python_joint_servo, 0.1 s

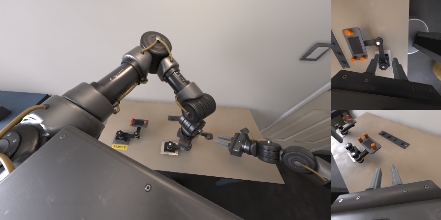R joints 53 51 -82 109 -29 -2 -125, 478 -131 109, 21 77 -60, 97 -26 0, 25. L joints 96 0 -113 121 -67 -7 -62, 356 35 146, 1 -1 -100, -100 3 -1, 38. Torso joints 809. Head 25 52. Camera 119 32 699, 56 27 -78, 43 -90 0
right.servo_j([0.928, 0.883, -1.425, 1.907, -0.504, -0.027, -2.183])
right.gripper.move(0.025)
left.servo_j([1.681, -0.005, -1.969, 2.119, -1.168, -0.116, -1.088])
left.gripper.move(0.038)
torso.move(0.809)
head.move(0.440, 0.900)

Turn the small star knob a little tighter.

right.servo_j([0.928, 0.884, -1.425, 1.906, -0.504, -0.026, -2.184])
left.servo_j([1.710, 0.014, -1.950, 2.246, -1.185, -0.124, -0.984])
